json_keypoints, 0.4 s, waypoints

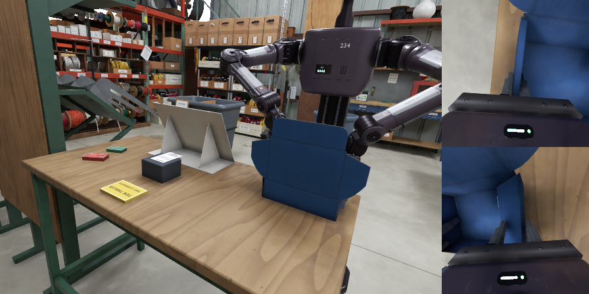R 429 -81 66, 24 24 -94, 1 -97 -24, 40. L 434 156 23, 40 1 -92, 3 -100 0, 10. Base. Camera 1289 201 427, -81 -51 -29, -55 83 6
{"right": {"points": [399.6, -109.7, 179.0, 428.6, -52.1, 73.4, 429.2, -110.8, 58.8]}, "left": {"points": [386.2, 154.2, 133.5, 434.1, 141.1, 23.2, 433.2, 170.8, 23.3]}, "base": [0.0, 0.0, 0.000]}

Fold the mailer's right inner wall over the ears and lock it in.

{"right": {"points": [392.7, -85.3, 143.6, 436.0, -74.9, 31.7, 436.1, -95.4, 31.7]}, "left": {"points": [385.3, 155.3, 125.4, 436.1, 144.0, 16.5, 435.3, 171.0, 16.6]}}
